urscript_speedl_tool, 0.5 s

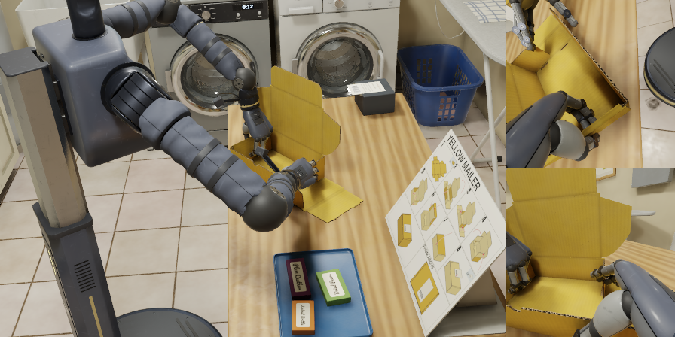R 35 1021 1519, -26 69 68, 81 -23 54, 96, tips 15 -11 124, 21 103 125, 4 104 125, -13 105 121, -28 103 103. L -78 1045 1716, -23 93 29, -57 -37 73, 10, tips 16 -40 123, 23 -65 124, 6 -65 124, -10 -43 57, -22 -42 52. Base. Camera 1084, -4 55 84, 100 7 0

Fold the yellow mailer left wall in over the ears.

speedl(in_tool([0.000, 0.000, 0.000, 0.00, 0.00, 0.00]), a=5) # right
rq_move(0) # right
set_thumb([0.000, 0.000, 0.000]) # right
set_index([0.000, 0.000, 0.000]) # right
set_middle([-0.001, 0.002, 0.000]) # right
set_ring([0.001, -0.002, -0.001]) # right
set_little([0.000, 0.000, 0.000]) # right
speedl(in_tool([0.001, 0.001, 0.000, 0.04, 0.00, -0.01]), a=5) # left
rq_move(254) # left
set_thumb([0.000, 0.000, 0.000]) # left
set_index([0.000, 0.000, 0.000]) # left
set_middle([0.000, 0.000, 0.000]) # left
set_ring([0.000, 0.000, 0.000]) # left
set_little([0.000, 0.000, 0.000]) # left
set_base([0.000, 0.000, 0.000])
